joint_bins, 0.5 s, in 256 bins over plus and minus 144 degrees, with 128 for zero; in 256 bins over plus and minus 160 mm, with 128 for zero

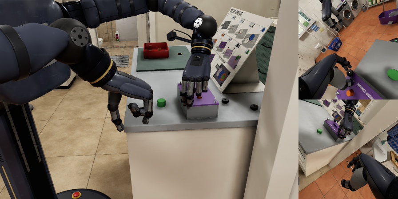R joints 99 54 -95 127 77 -56 32, 451 -106 1006, 0 0 -100, 69 72 0, 27, tips 15 17 124, 15 75 125, 6 43 74, -10 41 66, -21 39 59. L joints 101 46 -111 92 130 -55 -60, 523 150 950, -1 1 -100, 1 100 1, 32, tips 15 -24 124, 24 -70 126, 6 -70 125, -10 -40 64, -22 -39 59. Torso joints 674. Base. Camera 656 -509 1286, -34 83 -45, 93 36 -4

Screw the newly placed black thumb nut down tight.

128 128 128 128 128 128 128 71 128 128 128 128 128 128 128 128 128 128 128 128 128 128 128 145 126 106 142 103 152 184 84 128 128 128 128 128 128 128 128 128 128 128 129 128 128 128 128 128 128 128
